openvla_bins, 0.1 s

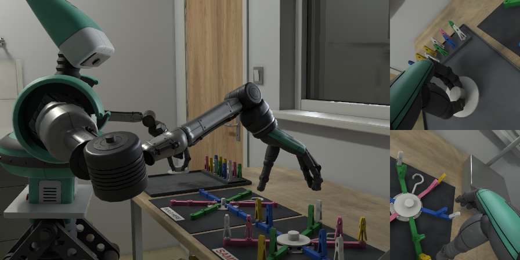R 204 122 1019, 2 99 13, 99 -3 14, 96, tips 15 -12 123, 21 106 124, 4 106 125, -13 107 122, -28 104 102. L -64 145 1780, 3 99 13, -95 7 -29, 20, tips 15 -28 124, 24 -62 125, 6 -64 125, -9 -40 59, -21 -40 54. Base. Camera 441, -2 -99 -13

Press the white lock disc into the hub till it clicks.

128 128 128 128 128 128 255 128 128 128 128 128 128 128 128 128 128 128 128 128 128 128 132 119 117 128 133 129 15 128 128 128 128 128 128 128 128 128 128 127 128 128 128 127 128 128 128
